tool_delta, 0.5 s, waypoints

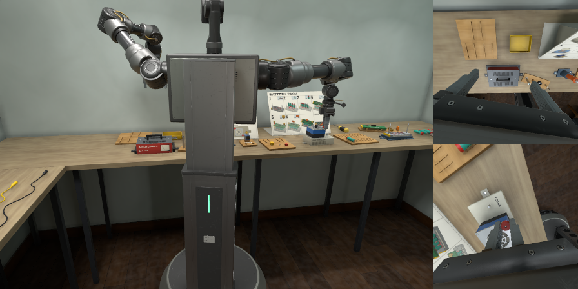R 645 443 1571, 0 100 -1, -3 -1 -100, 18. L -353 217 1612, 0 100 0, 100 0 -8, 110. Base. Camera 1356, 0 34 94, 100 0 0

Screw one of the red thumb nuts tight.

R500499499500501629482 L500500500 B500500500
